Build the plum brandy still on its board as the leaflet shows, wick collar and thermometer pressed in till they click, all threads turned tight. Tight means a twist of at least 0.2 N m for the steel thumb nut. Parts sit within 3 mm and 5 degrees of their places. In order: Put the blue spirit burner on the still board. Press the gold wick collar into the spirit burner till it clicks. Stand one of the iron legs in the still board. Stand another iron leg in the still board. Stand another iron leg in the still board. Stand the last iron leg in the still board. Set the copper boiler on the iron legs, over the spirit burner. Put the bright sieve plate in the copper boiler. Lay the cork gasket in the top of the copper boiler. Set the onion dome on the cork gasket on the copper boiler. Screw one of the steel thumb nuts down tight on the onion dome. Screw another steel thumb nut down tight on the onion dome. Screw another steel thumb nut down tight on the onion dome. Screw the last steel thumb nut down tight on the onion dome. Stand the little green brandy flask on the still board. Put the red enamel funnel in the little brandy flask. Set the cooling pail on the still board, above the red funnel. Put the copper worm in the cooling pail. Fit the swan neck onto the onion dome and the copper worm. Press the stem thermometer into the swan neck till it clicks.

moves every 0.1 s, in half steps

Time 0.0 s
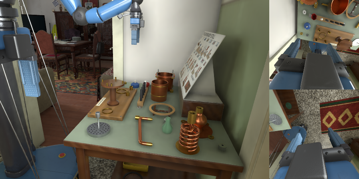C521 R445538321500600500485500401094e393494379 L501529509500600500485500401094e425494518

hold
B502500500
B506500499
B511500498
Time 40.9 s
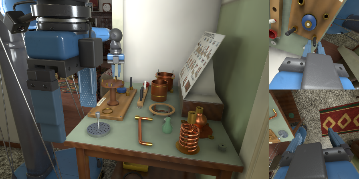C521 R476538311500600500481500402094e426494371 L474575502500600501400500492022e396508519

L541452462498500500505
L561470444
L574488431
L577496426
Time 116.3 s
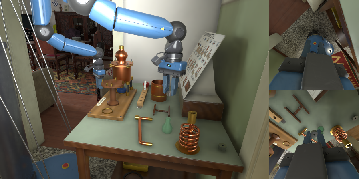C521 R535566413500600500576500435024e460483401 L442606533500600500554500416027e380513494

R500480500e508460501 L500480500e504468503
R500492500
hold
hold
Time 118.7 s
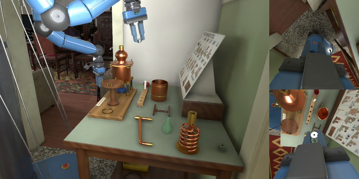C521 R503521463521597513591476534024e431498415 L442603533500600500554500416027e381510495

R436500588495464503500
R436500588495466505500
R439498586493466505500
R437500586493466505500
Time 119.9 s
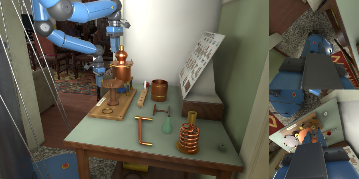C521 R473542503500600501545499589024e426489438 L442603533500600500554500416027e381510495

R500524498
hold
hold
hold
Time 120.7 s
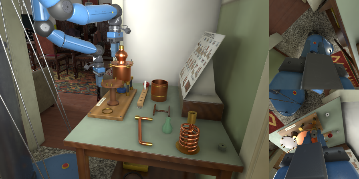C521 R473548503500600500543500590024e427489438 L442603533500600500554500416027e381510495

R500518500
R500518500
R500510500
hold
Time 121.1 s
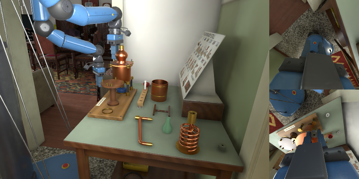C521 R473550503500600500543500590024e427489438 L442603533500600500554500416027e381509495

hold
hold
R500504498500542500500
R498504498500586500500
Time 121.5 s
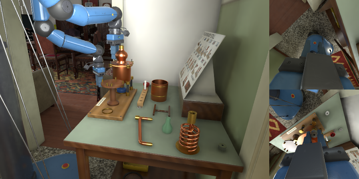C521 R473550503500600500562500579024e427489438 L442603533500600500554500416027e381510495

R498504498500602500500
R500504500500602500500
R500504500500602500500
R500504498500602500500
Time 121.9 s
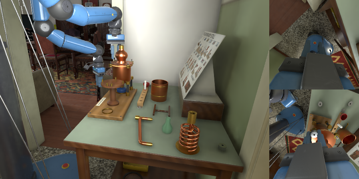C521 R473550503500600500599500514024e427489438 L442603533500600500554500416027e381510495

R498504498500604500500
R498504500500604500500
R500504500500602500500
R500504498500602500500
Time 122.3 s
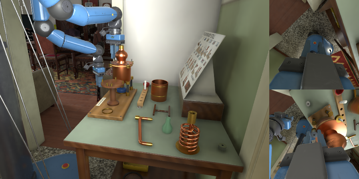C521 R473550503500600500581500441024e427489438 L442603533500600500554500416027e381510495

R500504498500604500500
R500504500500604500500
R500504500500602500500
R500504498500602500500
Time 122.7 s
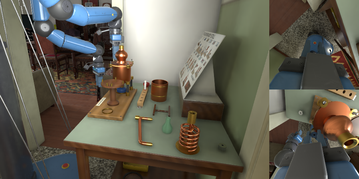C521 R473550503500600500517500402024e427489438 L442603533500600500554500416027e381510495

R500504498500604500500
R500504498500604500500
R498504498500604500500
R498504498500602500500
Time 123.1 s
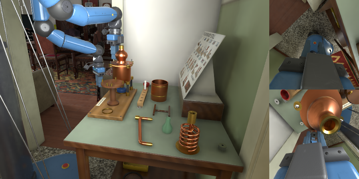C521 R473550503500600500443500418024e427489438 L442603533500600500554500416027e381510495

R500504498500602500500
R500504498500604500500
R500504498500604500500
R500504498500602500500
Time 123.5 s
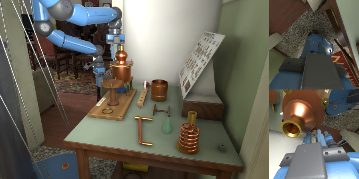C521 R473550503500600500402500480024e427489438 L442603533500600500554500416027e381510495

R500504498500602500500
R500504498500596500500
R500502498500560500500
R500502498500522500500
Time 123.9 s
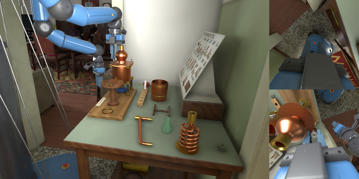C521 R473550503500600500406500534024e427489438 L442603533500600500554500416027e381510495

hold
hold
R498504498500500500510
R498504498500500500506
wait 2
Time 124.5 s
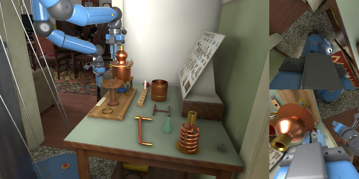C521 R473551503500600500406500535029e426489438 L442603533500600500554500416027e381510495

hold
hold
R500498500498494500500
R500496500494456499500
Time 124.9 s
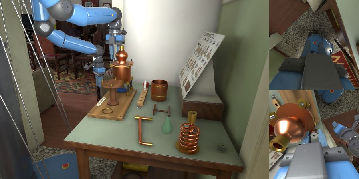C521 R473551503500600499404500529030e426489438 L442603533500600500554500416027e381510495

R502496500492416497500
R500498500492398499500
R500498500494394501500
R500498500495394503500
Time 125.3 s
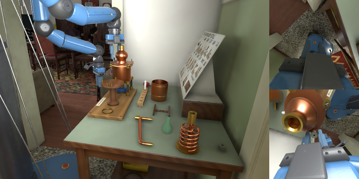C521 R473550503503600495411500454030e426488440 L442603533500600500554500416027e381510495

R500500500495394505500
R500500500495394505500
R500498500497394506500
R500498500497394506500
